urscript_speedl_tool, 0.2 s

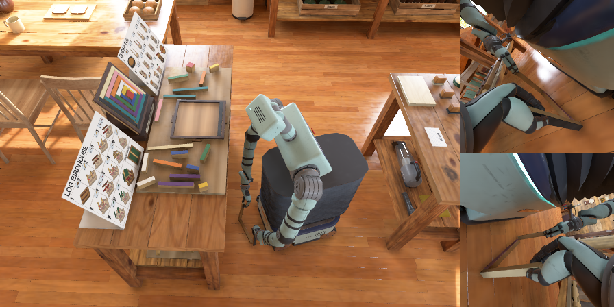R 75 1866 976, -36 90 -26, 45 -8 -89, 8, tips 13 29 104, 17 49 105, 3 50 105. L 145 1887 777, -11 99 -3, 31 0 -95, 8, tips 13 -28 104, 17 -48 105, 3 -48 105. Base. Camera 2048, -1 80 60, 100 1 0

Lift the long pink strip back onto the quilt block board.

speedl(in_tool([0.006, 0.000, 0.011, 0.00, 0.00, 0.00]), a=5) # right
rq_move(255) # right
set_thumb([0.000, 0.000, 0.000]) # right
set_index([0.000, 0.000, 0.000]) # right
set_middle([0.000, 0.000, 0.000]) # right
speedl(in_tool([0.000, 0.000, 0.000, 0.00, 0.00, 0.00]), a=5) # left
rq_move(255) # left
set_thumb([0.000, 0.000, 0.000]) # left
set_index([0.000, 0.000, 0.000]) # left
set_middle([0.000, 0.000, 0.000]) # left
set_base([0.000, 0.000, 0.00])
